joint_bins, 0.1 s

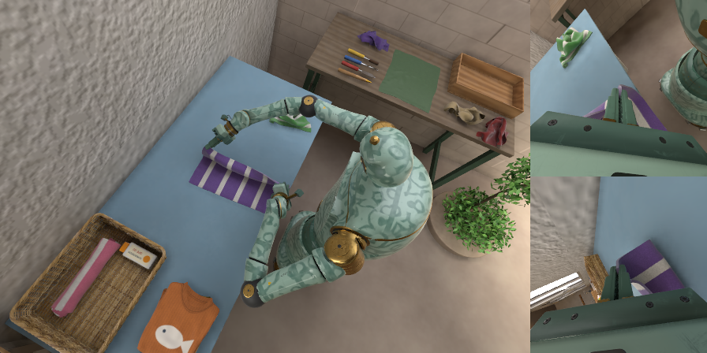R joints 92 14 -108 49 -36 25 21, 727 -14 113, 48 70 -53, -30 -43 -85, 3. L joints 62 46 -78 135 -127 55 -75, 323 5 119, -2 -76 -65, -62 52 -59, 3. Torso joints 276. Base. Camera 335 495 1148, 8 -43 -90, -90 -42 12

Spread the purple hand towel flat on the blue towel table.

123 129 131 122 127 134 119 1 132 117 121 124 115 139 131 0 128 128 128 128
